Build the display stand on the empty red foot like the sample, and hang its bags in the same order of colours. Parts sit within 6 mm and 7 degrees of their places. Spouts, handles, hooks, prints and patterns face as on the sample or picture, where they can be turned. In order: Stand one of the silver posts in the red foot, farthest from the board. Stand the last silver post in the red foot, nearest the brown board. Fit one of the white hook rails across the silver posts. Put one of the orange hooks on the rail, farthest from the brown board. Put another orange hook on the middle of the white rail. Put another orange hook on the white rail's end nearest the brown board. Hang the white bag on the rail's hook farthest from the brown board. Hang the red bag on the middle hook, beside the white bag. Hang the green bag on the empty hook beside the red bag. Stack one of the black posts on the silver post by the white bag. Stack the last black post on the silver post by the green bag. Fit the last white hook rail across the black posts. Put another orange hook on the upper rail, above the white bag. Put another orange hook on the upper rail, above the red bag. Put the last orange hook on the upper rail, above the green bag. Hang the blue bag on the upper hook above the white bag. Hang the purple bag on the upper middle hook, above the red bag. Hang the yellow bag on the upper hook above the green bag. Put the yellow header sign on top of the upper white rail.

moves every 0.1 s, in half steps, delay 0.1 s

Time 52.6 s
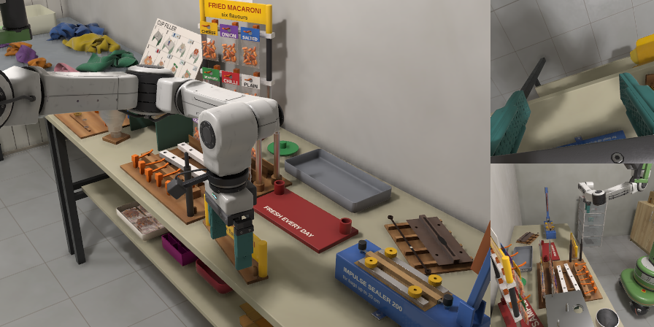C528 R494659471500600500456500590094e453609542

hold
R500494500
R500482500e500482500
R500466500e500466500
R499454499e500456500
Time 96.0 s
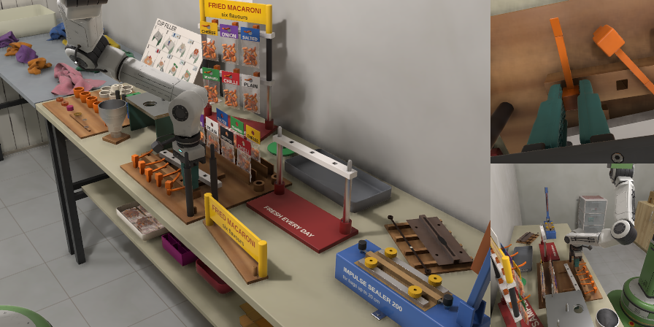C528 R462712624500600500442500581016e394621659

hold
hold
R500486500
R500470500
R500446500
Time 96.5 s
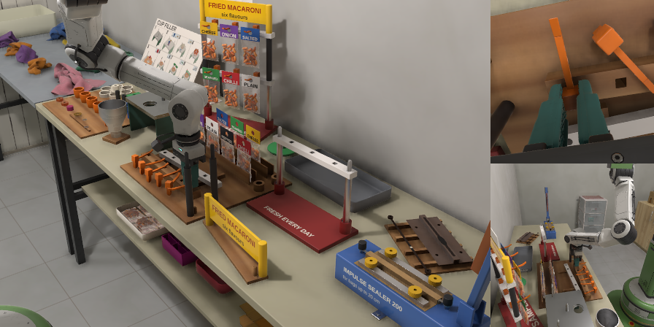C528 R462710624500600500442500581016e394621659

R504426499
R516410496
R529402492
R545404488
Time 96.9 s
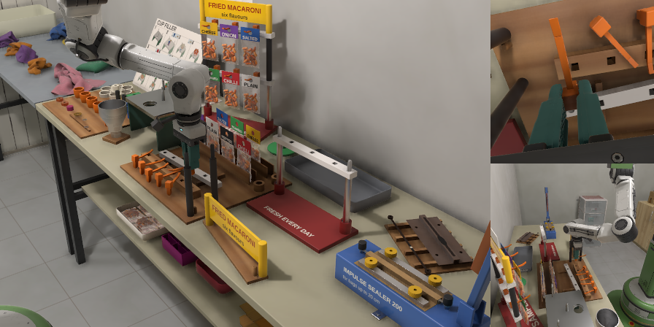C528 R464693623500600500442500581016e393616663

R556408487500498500500
R567414484e579496515
R574420482e592494512
R581428480e600496506
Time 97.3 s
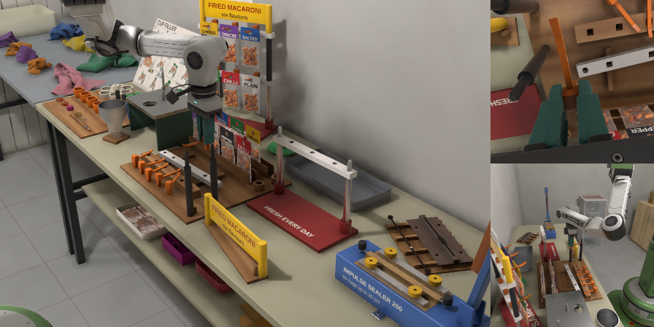C528 R477674620500600500441500581016e405614666

R585438479e604496501
R592454477e608494494
R599468477e608492486
R603484476500498500500e605492477
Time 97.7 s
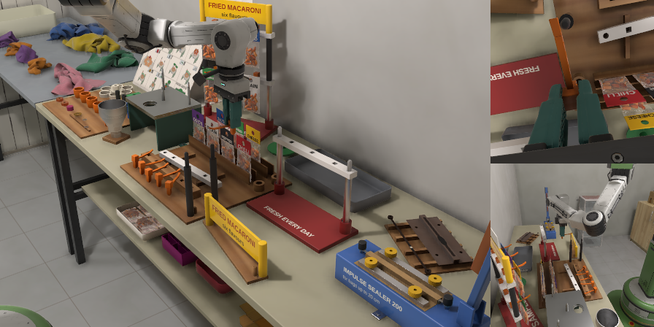C528 R496662616500600500441500581016e428613667

R605496475e600492471
R603500470e596492466
R599500462e592488462
R595500455e590486457
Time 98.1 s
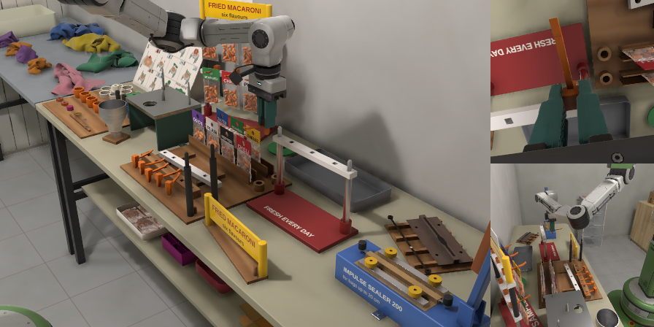C528 R515661611499600500441499580016e450611661

R590502447501498498500e587486451
R587502438e583486443
R582500432e581484438
R580500432e575482435
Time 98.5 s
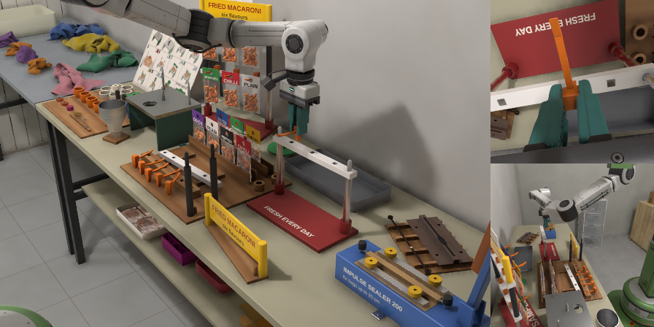C528 R536661598499600500440499580016e469608650

R575502437e569480435
R564506446
R552510457501498498500
R535516473
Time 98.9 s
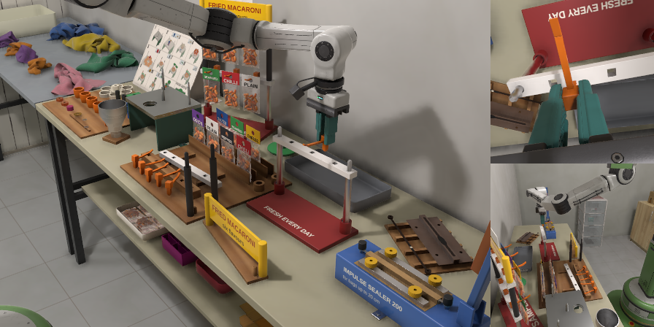C528 R551661585499600500440499580016e484604636

R519518485
R508514494
R503506497
hold
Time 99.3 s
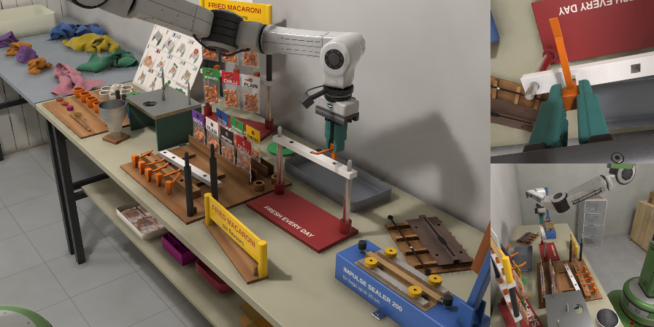C528 R555664582500600500439500579016e488604630

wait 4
R499500502
hold
hold
hold
R500506500
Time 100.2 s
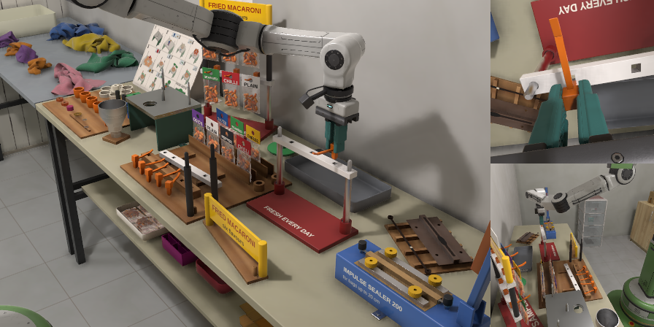C528 R555665582500600500439500579016e488604630

R500512500498500499500
R500518500
R500520500
R498524499
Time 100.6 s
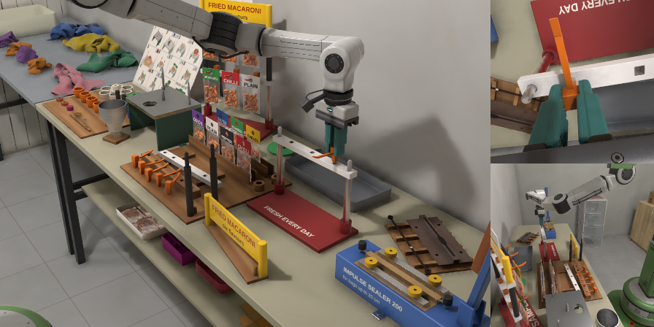C528 R555668582500600499439500579016e487605630

R498524499
R500522500
R500518500
hold
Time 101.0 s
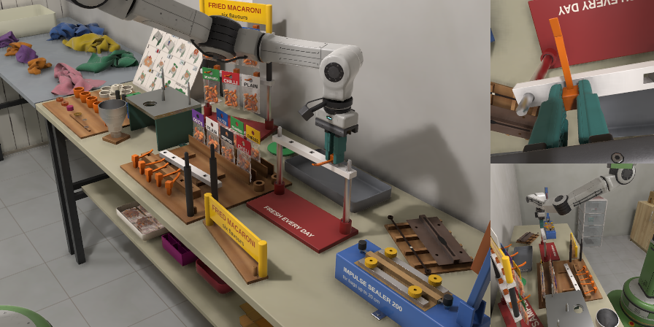C528 R555673582500600499439501579016e486607629

R498502499
hold
hold
R498502499499500502514
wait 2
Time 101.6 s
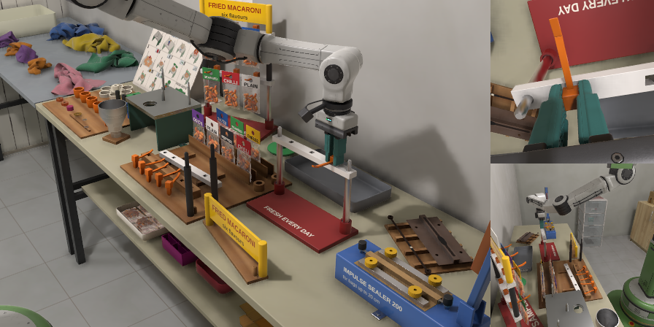C528 R555673582500600499439501579016e486608628

hold
R500498500
hold
R500492500
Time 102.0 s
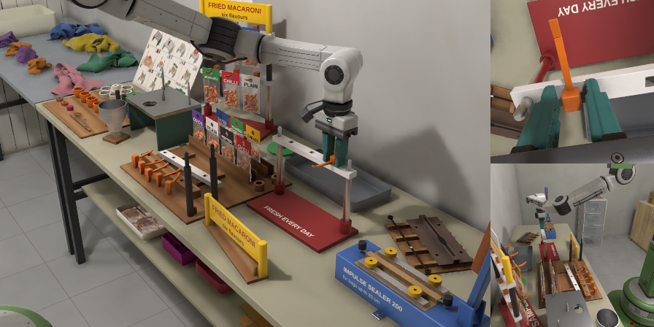C528 R555674582499600499439500579030e486608628

R500480500
R497464503e504482514
R490448505e502476521
R476450512
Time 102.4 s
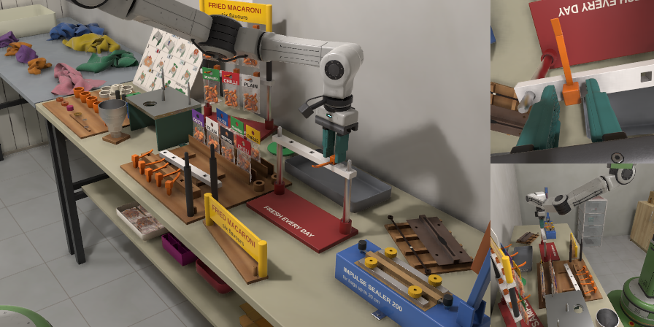C528 R555670582499600499439500579030e487606629

R455470520
R435488531499498502500
R415496540
R404500545499500504500e425526565
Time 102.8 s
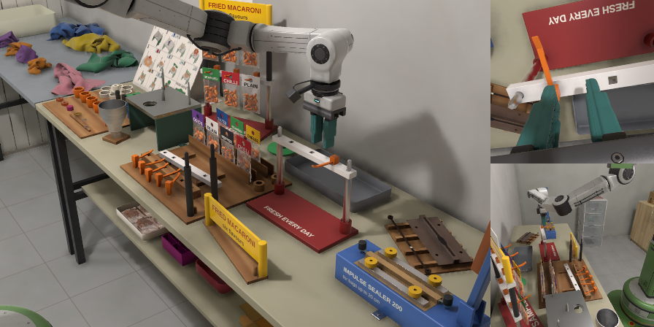C528 R546662586499600499439500579030e481606638

R399500547497500503500e419524564
R399500547e414524558
R398500549499500504500e410522553
R398500549e408514550
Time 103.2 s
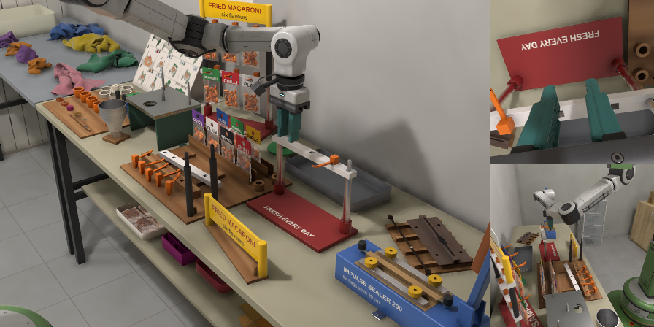C528 R525662596498600498438501579030e464612651

R399500547499498504500e412488558
R397500547e408480557
R398500549499500504500e399488547
R398502549499500504500e389496536
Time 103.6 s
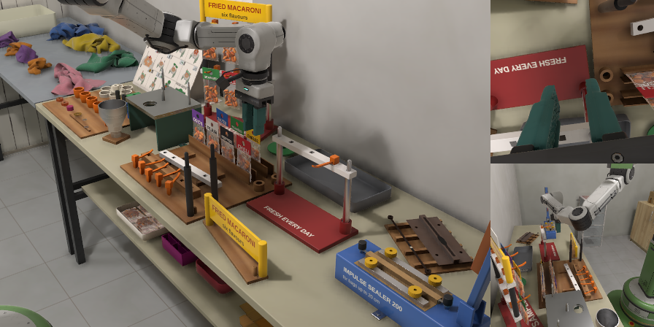C528 R506662605497600497438500578030e444611663

R398502549499500504500e385492529
R399510547499500504500e381488521
R401526546497500503500e378488510
R407544546e379488502
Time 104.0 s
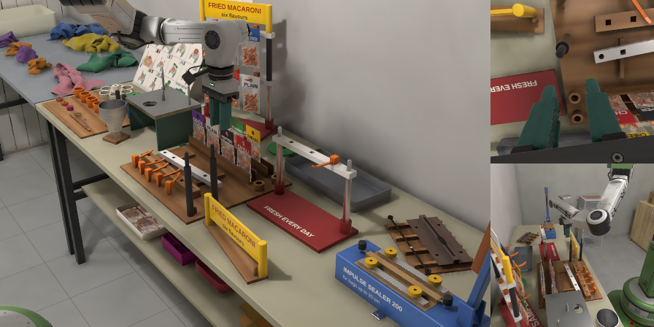C528 R482663617496600496438500578030e419610669

R415558542499498504500
R420568537e394502477
R425574536e401504469
R427576535499500502500
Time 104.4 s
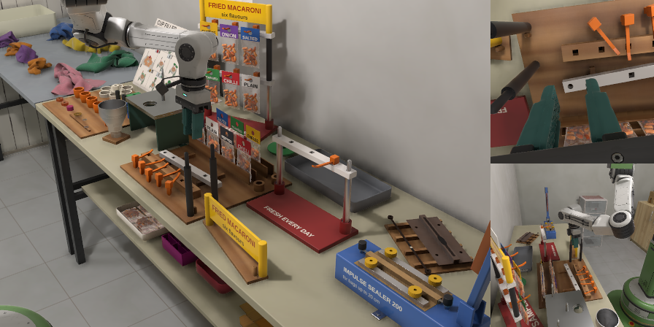C528 R463675626494600495437500578030e394609668

R427578535
R430578534499500502500
R432574532498500501500
R444560527
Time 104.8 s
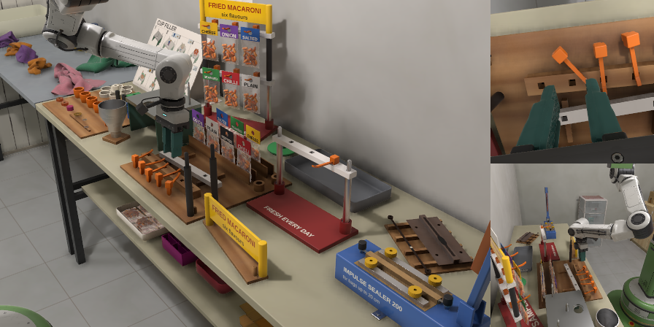C528 R448692633493600494437500578030e378608662

R462540516499498502500
R479520508
R491508504
R497502503
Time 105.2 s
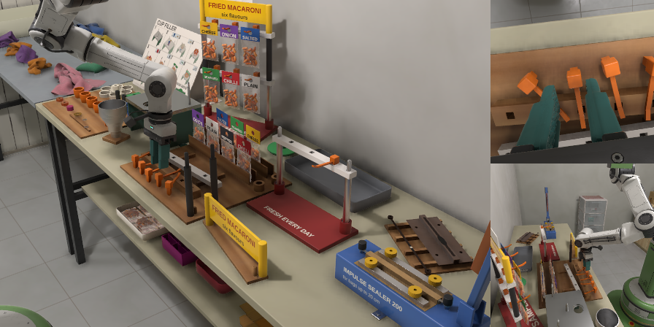C528 R439702637492599493437500577030e371607659

hold
R500500500
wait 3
R500508500501502498500
R499518498499504498500
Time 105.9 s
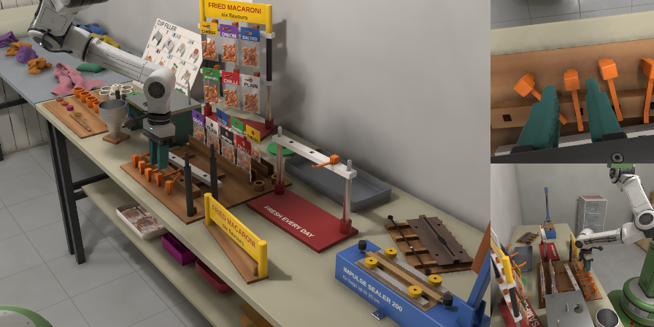C528 R439702637492599493437500577030e371607659

R499532498
R497542497
R497538497
R499524498
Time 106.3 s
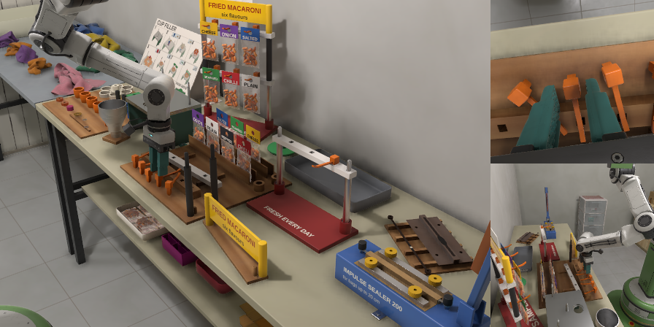C528 R438708637493599493438501578030e372610657

R499512498
hold
hold
R500498500500500500470
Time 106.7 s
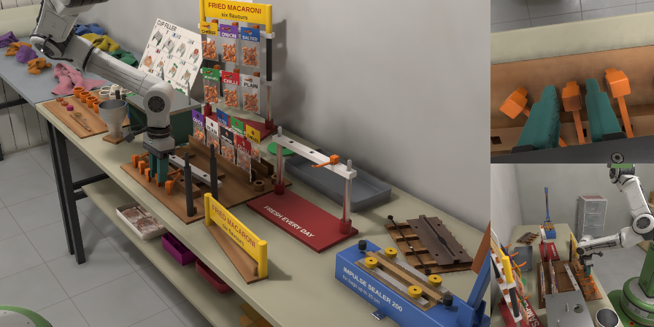C528 R438712636493599493438501578030e372611656

hold
hold
hold
hold
hold
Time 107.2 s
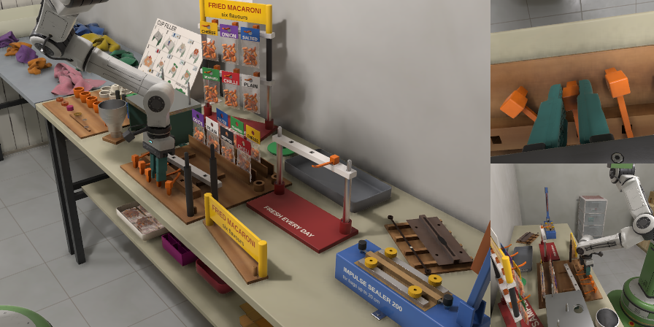C528 R438712636493599493438501578016e372611656

hold
hold
R500486500
R502470501
R509444496500506500500
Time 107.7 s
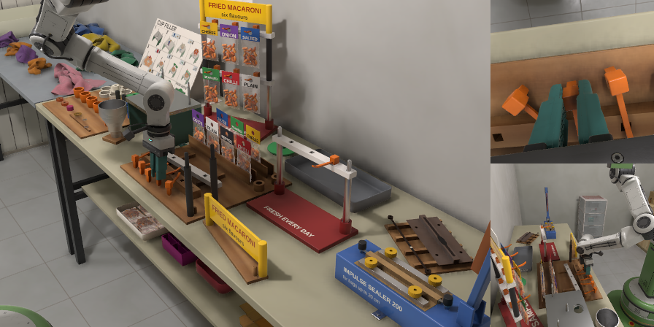C528 R438710637493599493438501578016e372611657

R521422492500514500500
R540404485499528498500
R559396478497542495500
R572394473497556495500
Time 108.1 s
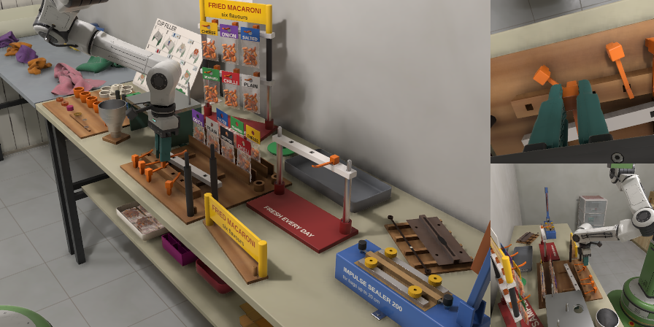C528 R444693634493600494450502587016e374604662

R579394471497564495500
R584398468497568495500
R587406467497570495500
R587424467497572495500
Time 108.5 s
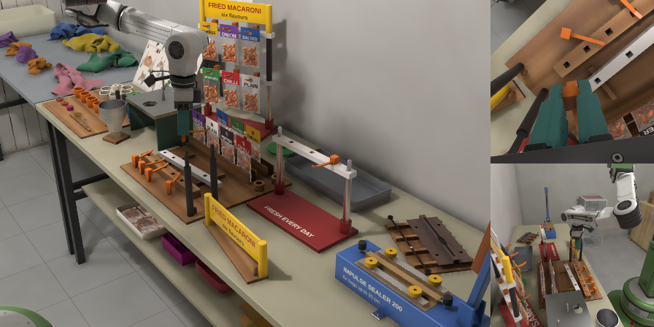C528 R461670628494600495495505600016e394595674

R589446468497574495500
R589472466497572495500e622474509
R589490466498572493500e615480498
R589498468498572493500e607486490
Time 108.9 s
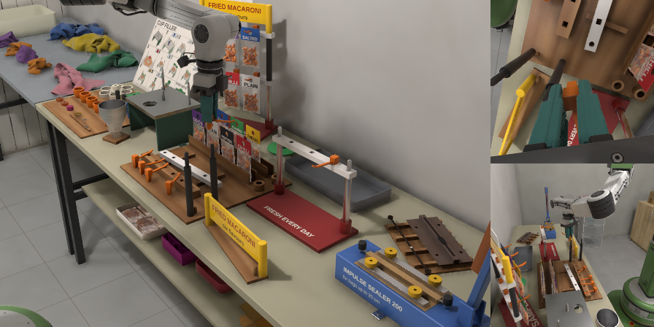C528 R480661621495600496547506588016e420588679

R587498467497572495500e603488482
R589500468499572496500e600486477
R587500467499572496500
R587500467499572496500
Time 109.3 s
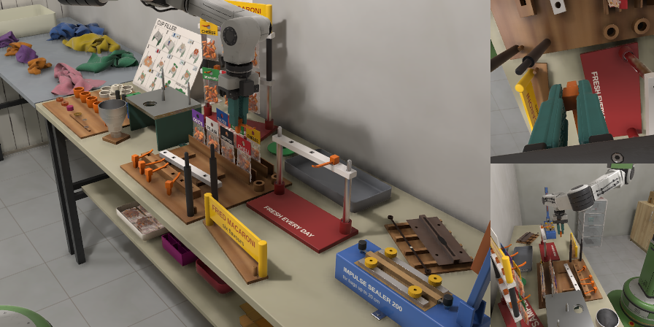C528 R499661614496600497586505551016e443585675

R587498467499572496500
R588498470500572494500
R588498470499572496500e578486456
R587500467499574496500e574486453
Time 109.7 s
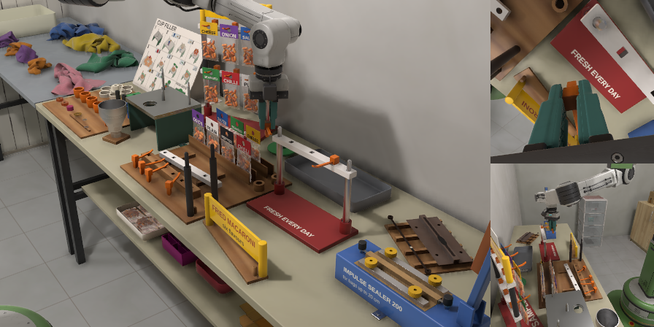C528 R517661607498600498600502501016e461583668

R585500467499574496500
R582502470501572496500
R577504473501570496500
R561514476501564496500
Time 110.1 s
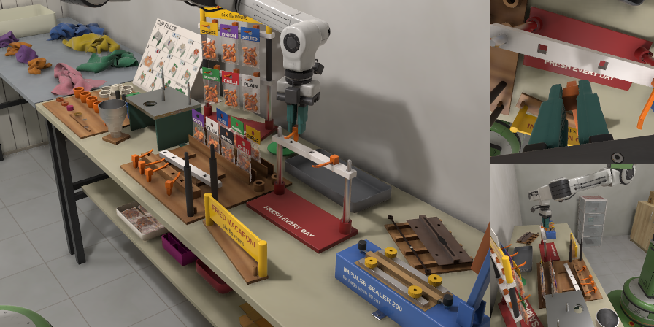C528 R535661600499600499586501449016e476581657

R540522485501556496500e528506469
R521516494501538498500e515500484
R506506500501522498500
R500500500500512500500
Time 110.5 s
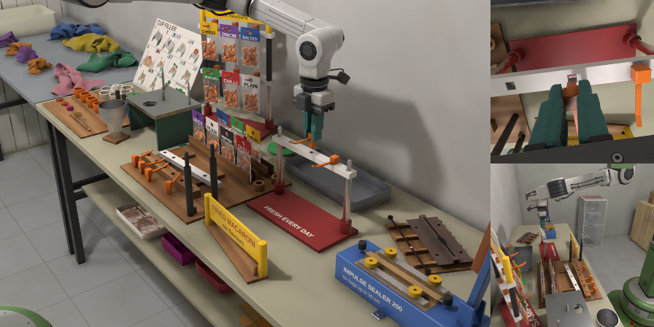C528 R543664598500600500564500423016e483582650

hold
hold
hold
R500506500
R500514500
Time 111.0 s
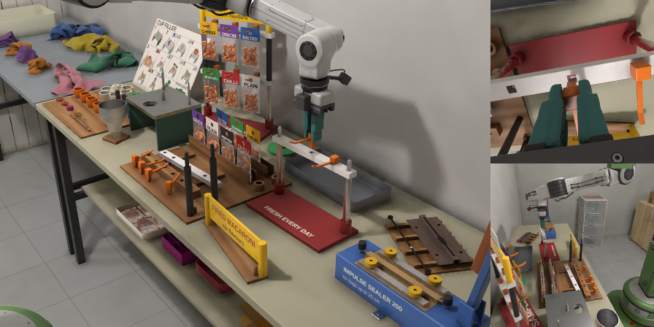C528 R543664598500600500561500421016e483582649

R500518500
R500520500501500498500
R500522500
R498524499
